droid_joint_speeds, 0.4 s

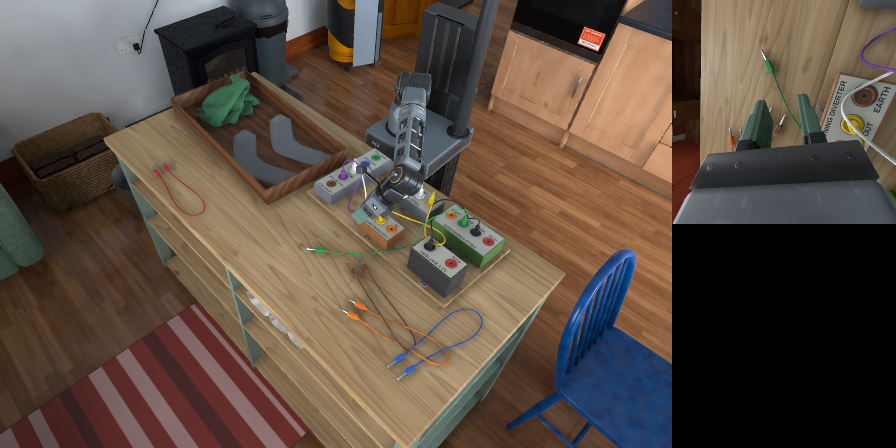R joints -35 51 58 -39 74 -57, 615 250 150, 36 -49 -79, -92 -30 -24, 34. Torso joints 478. Base. Camera 1367 851 1171, -49 -46 -74, -69 72 1

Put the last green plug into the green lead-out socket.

[0.19, 0.56, -0.50, -0.58, -0.10, -0.69, 0.64, 0.000, 0.000, 0.000, 0.000]
